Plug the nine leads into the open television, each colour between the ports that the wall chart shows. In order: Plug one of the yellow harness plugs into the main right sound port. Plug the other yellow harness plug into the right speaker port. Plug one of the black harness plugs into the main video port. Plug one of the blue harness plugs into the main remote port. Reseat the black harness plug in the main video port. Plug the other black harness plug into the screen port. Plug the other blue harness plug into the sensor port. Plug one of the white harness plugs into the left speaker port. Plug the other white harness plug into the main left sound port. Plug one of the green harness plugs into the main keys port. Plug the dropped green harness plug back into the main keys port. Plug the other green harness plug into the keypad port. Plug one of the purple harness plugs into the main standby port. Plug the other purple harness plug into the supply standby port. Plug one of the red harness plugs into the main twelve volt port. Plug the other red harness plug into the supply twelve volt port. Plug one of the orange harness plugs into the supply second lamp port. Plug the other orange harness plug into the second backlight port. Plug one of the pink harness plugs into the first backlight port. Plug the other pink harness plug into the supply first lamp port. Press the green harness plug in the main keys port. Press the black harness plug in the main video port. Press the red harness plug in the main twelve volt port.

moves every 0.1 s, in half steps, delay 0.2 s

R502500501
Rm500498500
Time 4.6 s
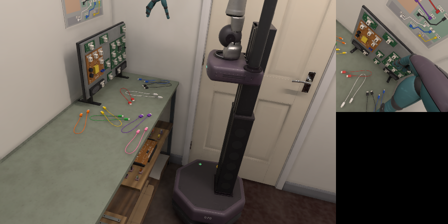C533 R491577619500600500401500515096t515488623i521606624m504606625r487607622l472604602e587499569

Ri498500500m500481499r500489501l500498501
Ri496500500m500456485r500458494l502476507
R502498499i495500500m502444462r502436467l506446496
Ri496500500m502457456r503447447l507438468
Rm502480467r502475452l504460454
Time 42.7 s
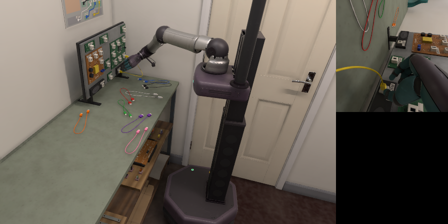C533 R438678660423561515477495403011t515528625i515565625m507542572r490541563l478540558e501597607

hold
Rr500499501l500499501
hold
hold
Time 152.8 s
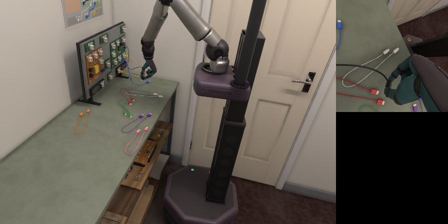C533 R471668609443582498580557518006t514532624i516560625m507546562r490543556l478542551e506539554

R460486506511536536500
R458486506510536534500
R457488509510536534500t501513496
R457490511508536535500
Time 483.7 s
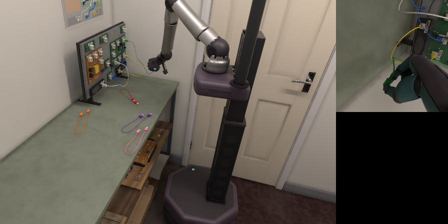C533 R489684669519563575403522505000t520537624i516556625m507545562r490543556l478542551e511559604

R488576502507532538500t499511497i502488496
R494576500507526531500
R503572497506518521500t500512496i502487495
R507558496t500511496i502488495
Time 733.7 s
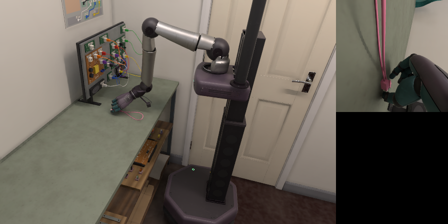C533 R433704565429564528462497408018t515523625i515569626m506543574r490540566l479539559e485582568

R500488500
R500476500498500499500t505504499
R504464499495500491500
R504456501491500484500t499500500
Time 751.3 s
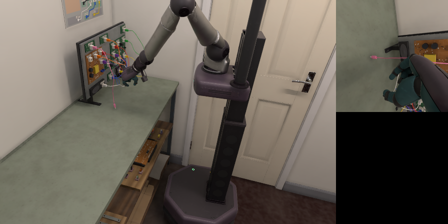C533 R458665569508586551401515492014t515526624i515567625m507543574r490541566l479539559e516543515

R504526507468534518500
R502526508467534516500
R500526508467534516500
R497526509467534516500
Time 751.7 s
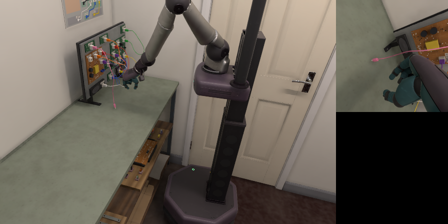C533 R458670570507594533401505509014t515526624i515567625m507543574r490541566l479539559e511542522

R497526509467534516500
R495524510467534516500
R495524512467534516500
R493524512467534514500
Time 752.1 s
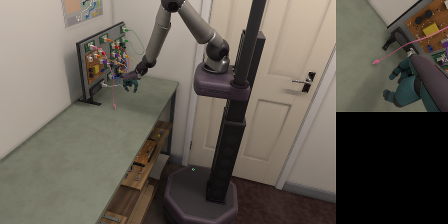C533 R457674570503599514404499528014t515526624i515567625m507543574r490541566l479539559e506543533

R493524512467534514500
R489524514467534514500
R489524514467534514500
R488524514467536514500
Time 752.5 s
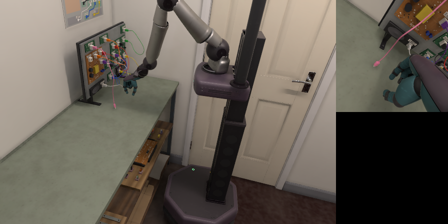C533 R455679571496600496411499546014t515526624i515567625m507543574r490541566l479539559e502545545

R488524514466536512500
R486522515466536512500
R486522517466534512500
R484522517466534512500
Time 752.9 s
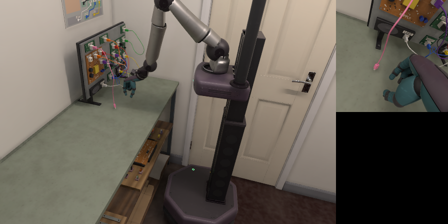C533 R453683573486597479422502563014t515526624i515567625m507543574r490541566l479539559e499548557

R482522518466534512500
R480522516466536512500
R478522517466536512500
R480524518466536510500
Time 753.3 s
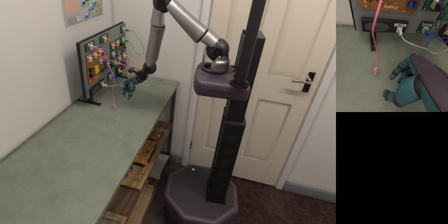C533 R449686574475590465435511575014t515526624i515567625m507543574r490541566l479539559e498552570

R479524519466534510500
R477526520466534510500
R476528518467532510500
R479534515473528508500
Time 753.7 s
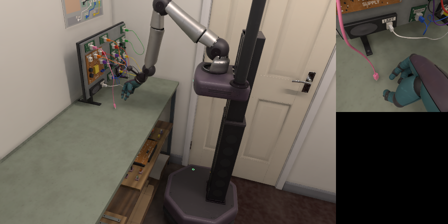C533 R445690577462581455450522584014t515526624i515567625m507543574r490541566l479539559e498558582

R484538511481520506500
R489530505489512503500
R497518503
hold
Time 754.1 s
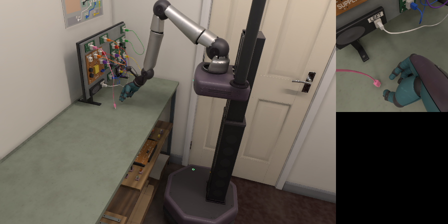C533 R441695579451572451461533586014t515526624i515567625m507543574r490541566l479539559e497566590

hold
hold
R491502490513500496500
R479504479527498492500
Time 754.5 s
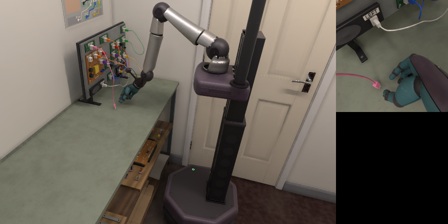C533 R440697579450571450463534586014t515526624i515567625m507543574r490541566l479539559e497567590

R470504469538498489500
R465504467540498488500
R467504472531500491500
R468506478
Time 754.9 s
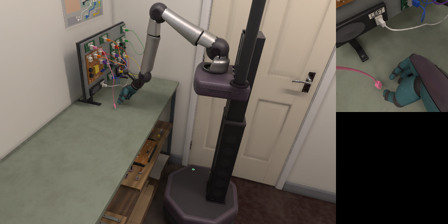C533 R437698577454579460463524590014t515526624i515567625m507543574r490541566l479539559e491566570

R480506489
hold
hold
R500500500t500505500i500495500
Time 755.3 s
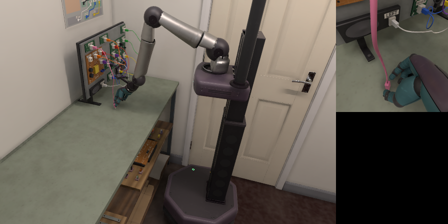C533 R433699574457585468464516592014t515526624i515567625m507543574r490541566l479539559e488568558

hold
R500500500t500505500i500494500
Rt500505500i500494500
Rt500504500i501494500
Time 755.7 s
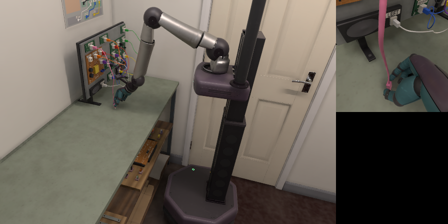C533 R432700573457585469464516592008t515530624i515563626m507543574r490541566l479539559e488568558

Rt500504500i501494500
Rt500501499i500497499
Rt501506498i501494498m500500499r500500499l500500499
Rt501511496i501490496m500500497r500500497l500500497
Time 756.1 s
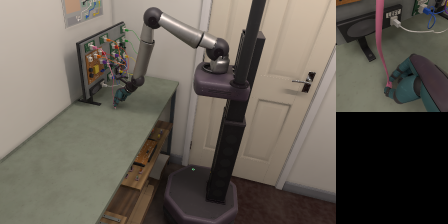C533 R432700573457585469464515592003t515533625i516558626m507543574r490541566l479539559e488568558

Rt501513496i502488496
Rm500500497r500500497
Rm500500497r500500497l501501498
Rm500500497l501501498
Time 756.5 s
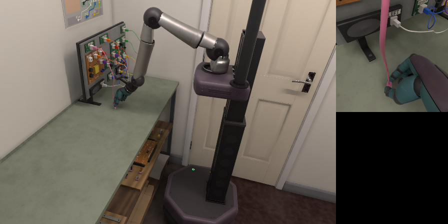C533 R432700573457585469464515592001t515534624i516557626m507543572r490540563l479539557e488568558

Rm500500497r500500497l501501498
Rm500500497r500500497l500500498
hold
R502496501t502512497m500500497r500501497l500500498
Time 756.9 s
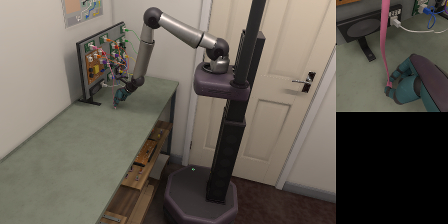C533 R432700573457585469464515592001t515534624i516557626m507543568r490541560l479540554e488568558

R502490501
R502482501m500500497l500501498
R502468501
R501460502m500501498r499501499
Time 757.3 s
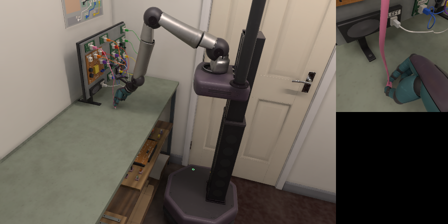C533 R432699573457585469464516592001t515534624i516557626m507544565r490541557l479541552e488567558

R502466501
hold
hold
hold
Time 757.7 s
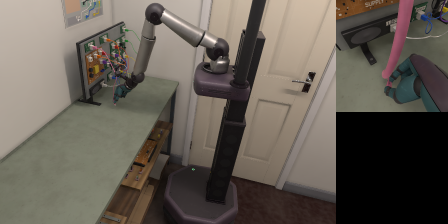C533 R432694573457585469464515592002t515534624i516557626m507545563r490542556l478541551e490563557

hold
Rt501506498i501494498
Rt501500500i500499500
Rt500498500i500502500
Rt500496500i500504500
Rt500492500i499510499m500500502r500499502l500499502
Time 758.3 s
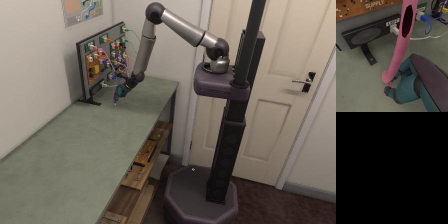C533 R432693573457585469464515592003t515533624i516558626m507545563r490542556l478541551e490563557

Rm500499505r501497503l501497503
Rt500497500i499506500m500499504r500499506l500498505
Ri500501500m499499507r500499504l500499503
Rr500500504l500500502
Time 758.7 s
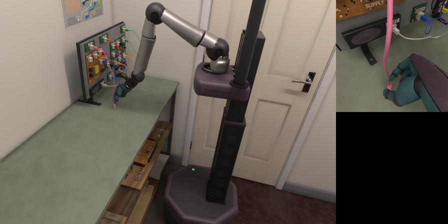C533 R432693573457585469464515592015t515526625i515567625m507544566r490540559l478539553e490563557

Rm500500505l501500502
R500496500m500500502r500500502
Rm500500502r500500502
R501488502m500501502r500500502l500500502
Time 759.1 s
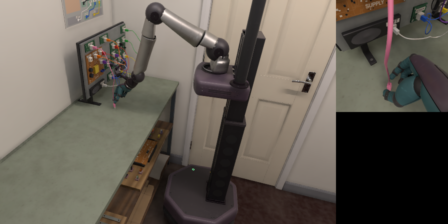C533 R432693573457585469464515592014t515527624i515567625m506543572r490540563l479539557e490563557

R502480501r500500502
R515484508499502504500
R534504515494504516500
R551526524491504526500
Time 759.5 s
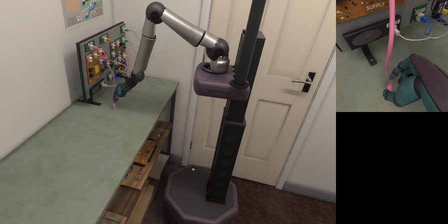C533 R432691574457585469464515592014t515527624i515567625m507544574r490540565l478539559e491561557

R559538528487506533500
R551532522486504529500
R534520511
R518508503
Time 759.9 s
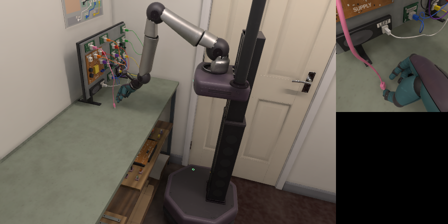C533 R439695577445577467464514592014t515527624i515567625m507544574r490540566l478539559e490568572

hold
hold
hold
R487502498507494494500
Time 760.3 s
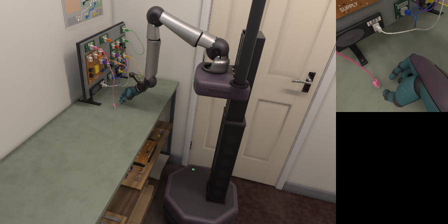C533 R442697578441572465464516592014t515527624i515567625m507544574r490540566l478539559e490570576

R471504494511486486500
R455504488515478479500
R452506487516476476500
R458508485511482482500
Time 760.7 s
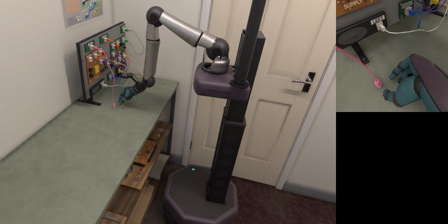C533 R438698577447577465459514590014t515527624i515567625m507544574r490540566l478539559e490569573

R466510485
hold
R490504495
hold
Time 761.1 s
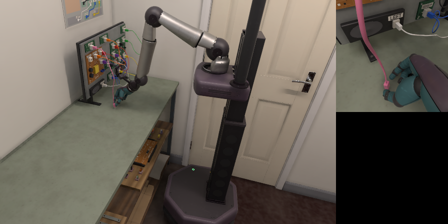C533 R432699575456583465453513588014t515527624i515567625m507544574r490540566l478539559e489569567

Rt500505500i500496500
hold
Rt500505500i500496500
Rt500505500i500495500
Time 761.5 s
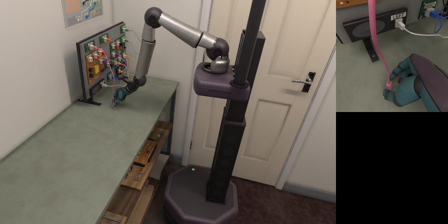C533 R432700574456583465453513588009t515530624i515565625m507544574r490540566l478539559e488569566

Rt500504500
Rt500504500i501495500
Rt500505500i501495500
Rt500503499i501497499
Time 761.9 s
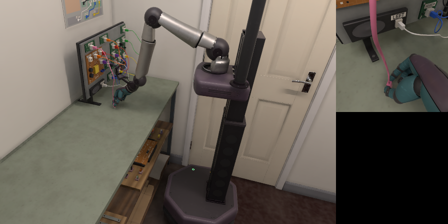C533 R432700574456583465453513588003t515534625i516560626m507544574r490540566l478539559e488569566

Rt500507497i501493497m500500498r500501499l501501499
Rt501511496i502489496m500500497r500500497l501500497
Rt501512496i501489496
Rm500500497r500500497l501500497
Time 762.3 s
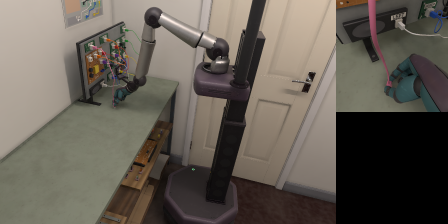C533 R432700574456583465454513588001t515535624i516559625m507544573r490540565l479539558e488569566

Rm500500497r500500497l501500498
Rm500500497r500500497l501501498
Rm500500497r500500497l500500498
hold
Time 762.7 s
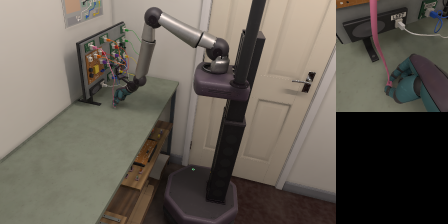C533 R432700574456583465454513588001t515535624i516559625m507544569r491540561l480540555e488569566

Rm500500497r500501497l500500498
R502492499
R502482499m500500497
R502468499t502512496m500500497r499501499l500501499
R502460501
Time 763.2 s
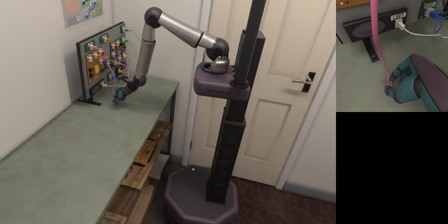C533 R431699574456583465454513588001t515535624i516559625m507544566r491541558l479540552e489569566

R502466501
Rm500501499r500501499l500501499
hold
hold
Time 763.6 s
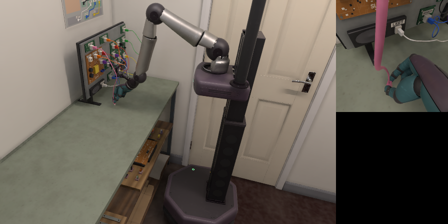C533 R432694574456583465454513588001t515536624i516559625m507545563r490541557l479541552e491564566

hold
R500476494499504502500t502518493i503483493m500499501r500501500
R499452482493510506500t503524490i504476489
R499430463487520512500t504525490i505476489
R499422448482528516500i504476489m500500499
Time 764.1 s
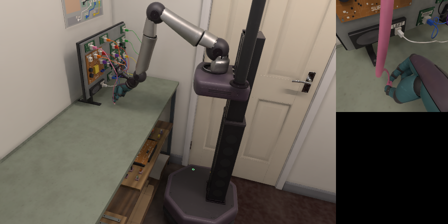C533 R431691573455582465455513588000t515536624i516558625m507545563r490543556l478541551e492562565

R501422441477534520500i503475489
R500424437475536522500i505476489
R502428443475536522500
R502432445475536522500
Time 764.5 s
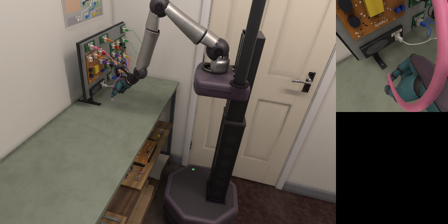C533 R430678565441573465469520593000t516537624i516558625m507545563r490543556l478541551e496553559

R502436451475538522500
R501438456473538523500
R501440460473538523500
R502442464473536523500
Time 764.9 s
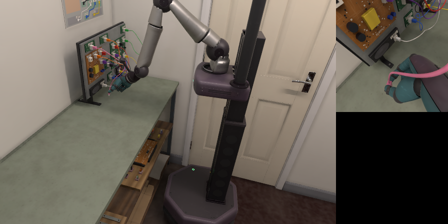C533 R430667556426560470486530594000t516537624i516558625m507545563r490543556l478541551e500547554

R501444468475536522500
R500448473475536522500
R499450477475538522500
R499452482473538523500
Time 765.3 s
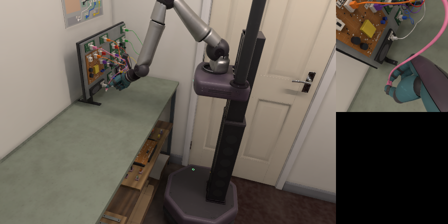C533 R429658551414546478500542591000t516537624i516558625m507545563r490543556l478541551e503543551

R499454484473538523500
R498456488473538523500
R500460492475536522500
R499462496475536522500
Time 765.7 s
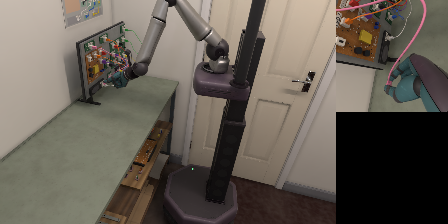C533 R428650548406533492513556582000t516537624i516558625m507545563r490543556l478541551e505541550

R498464501475536522500e507494489
R497466503475538522500
R496468507475538522500
R497472509475538522500
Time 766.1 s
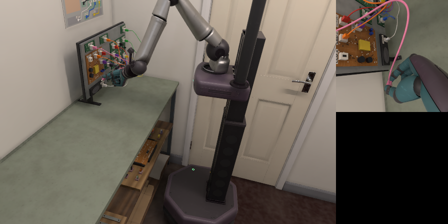C533 R427644549403521508521568570000t516537624i516558625m507545563r490543556l478541551e506539548

R494474514473538523500
R494478516473536523500
R494480521475536522500
R492482523475536522500
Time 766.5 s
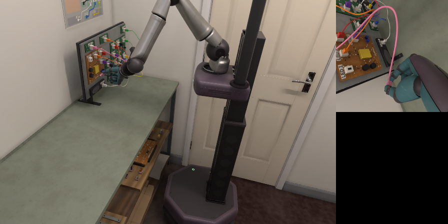C533 R426639551404512526525580554000t516537624i516558625m507545563r490543556l478541551e507539548

R491484526475538522500
R490486530475538522500
R487488533475538522500
R484490538475538522500
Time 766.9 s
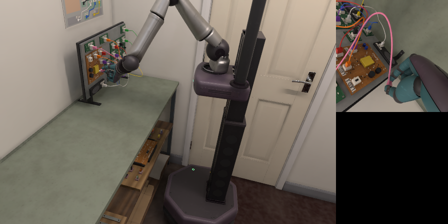C533 R425636555411505545524590537000t516537624i516558625m507545563r490543556l478541551e506540550

R483492541473536523500
R482494543473536523500
R478496544473536523500
R474498547475538522500
